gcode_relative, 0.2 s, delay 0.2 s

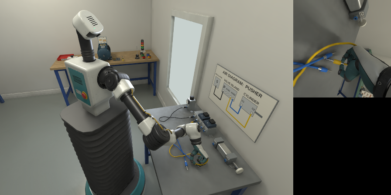R 154 -628 44, -64 3 -77, 33 -89 -30, 0, tips 17 34 107, 19 54 108, 6 45 63, -10 43 56, -22 42 51. Base. Camera -447 -729 892, 66 51 -55, 61 -79 -1

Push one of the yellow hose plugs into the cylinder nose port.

G91 G1 X5.1 Y-3.9 Z0.2 A-2.7 B-4.7 C-5.5 S0.1
